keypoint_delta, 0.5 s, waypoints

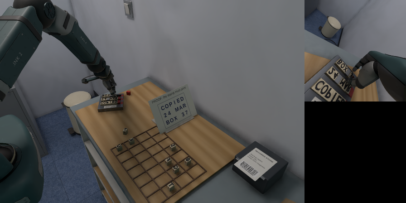R -235 602 939, 22 97 -5, -6 7 100, 14, tips 15 27 124, 15 67 126, 6 44 73. Base. Camera 655, -4 58 81, 100 6 0

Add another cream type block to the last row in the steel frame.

R556477476419498472447507478t501497500i500502499m500500500 B500500500
